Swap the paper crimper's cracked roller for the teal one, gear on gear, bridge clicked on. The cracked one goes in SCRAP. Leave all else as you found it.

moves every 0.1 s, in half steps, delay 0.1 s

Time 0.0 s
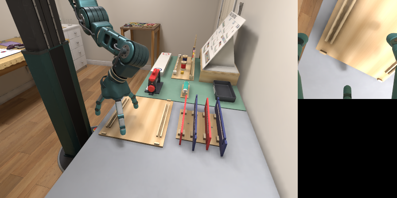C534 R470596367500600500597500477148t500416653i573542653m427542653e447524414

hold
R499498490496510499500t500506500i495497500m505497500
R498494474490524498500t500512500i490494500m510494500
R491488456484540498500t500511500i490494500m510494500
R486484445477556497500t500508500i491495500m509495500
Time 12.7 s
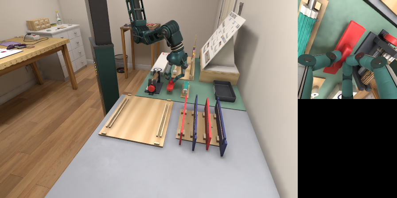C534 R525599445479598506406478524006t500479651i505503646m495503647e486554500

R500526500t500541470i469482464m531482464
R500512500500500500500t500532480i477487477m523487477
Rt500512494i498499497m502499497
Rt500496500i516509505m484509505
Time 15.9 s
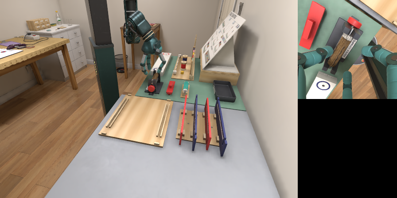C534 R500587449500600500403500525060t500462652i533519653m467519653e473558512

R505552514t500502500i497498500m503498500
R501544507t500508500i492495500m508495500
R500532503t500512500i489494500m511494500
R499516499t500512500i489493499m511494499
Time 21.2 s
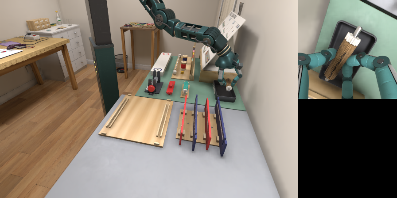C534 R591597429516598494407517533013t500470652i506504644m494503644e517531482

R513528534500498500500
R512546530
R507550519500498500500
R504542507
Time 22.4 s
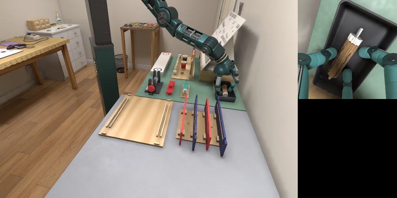C534 R594608436517598494407518532049t500469653i529517653m471517653e521529483

R500494500m503498500
R500478500m503498499
R500456500
R497438500
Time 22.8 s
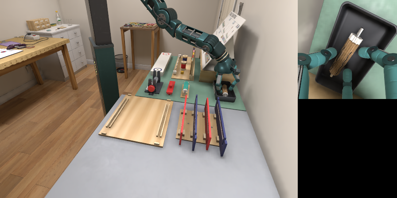C534 R594606436517598495407517532047t500469653i528516653m473516653e520530484

R482436501500500503500t500496500i503502500m496502500
R450450500501498504500t500493500i506503500m493504501
R422470503504496507500m494504500
R408486502503496509500
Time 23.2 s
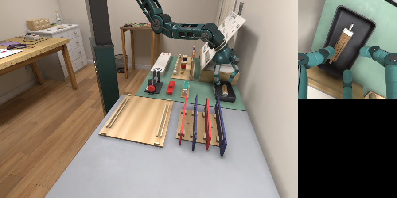C534 R587593436515599495406515531055t500464653i531518653m469518653e514537488

R404496501503498509500
R404500501504498510500
R405500502504496510500
R405502502504496510500
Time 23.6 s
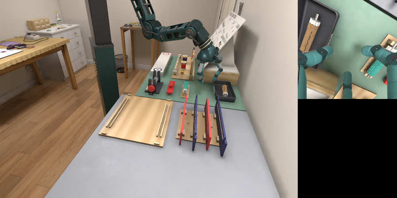C534 R566592436508600497405509530060t500462653i533519653m467519652e502546491

R408502502504496510500
R415500501503496509500
R429500501501498507500
R450500500501500507500
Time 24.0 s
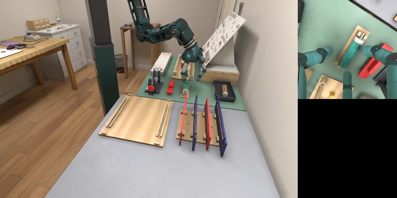C534 R546592437503600499404503527060t500462653i533519653m467519652e492551494

R470500501
R489500500
hold
hold
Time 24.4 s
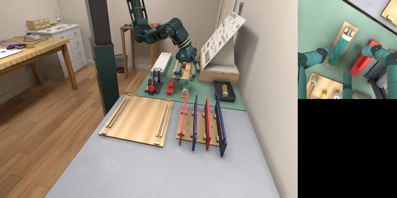C534 R541592437500600500404500527060t500462653i533519653m467519652e489552496

hold
R503516509500498500500
R505532517
R507548521500498500500
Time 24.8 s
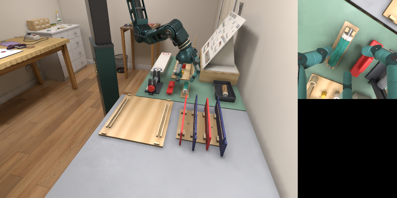C534 R541595438500600500404500526060t500462653i533519653m467519652e489552496

R505554517500498500500t500504499i497498499m502499500
R503550511t500509499i492495499m507496500
R501534504t500512500i489494500m510494500
R500516500t500511500i490494500m510494500
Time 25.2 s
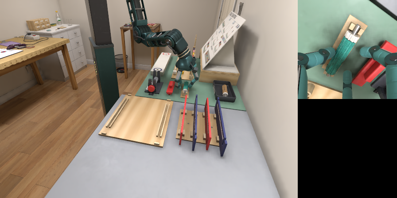C534 R542605441500600500403500525049t500468652i528516652m471517652e488553499

Rt500497500i490494500m510494500
R494502500t500506498i495497498m504498498
Rt500521491i481489488m519489489
R497498500t500536481i467481472m533481473
